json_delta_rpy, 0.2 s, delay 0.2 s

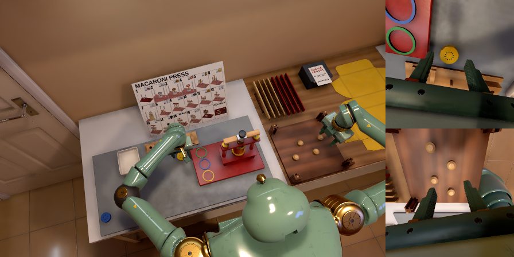R 385 -407 182, 0 0 -100, -97 -23 0, 50. L 527 194 73, -1 0 -100, 2 100 0, 57. Base. Camera 75 193 1240, 43 -6 -90, -26 -96 -5

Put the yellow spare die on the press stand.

{"left": {"position": {"x": -0.6, "y": -0.2, "z": 0.0}, "rotation": {"roll": 0.1, "pitch": 0.4, "yaw": 0.5}}}
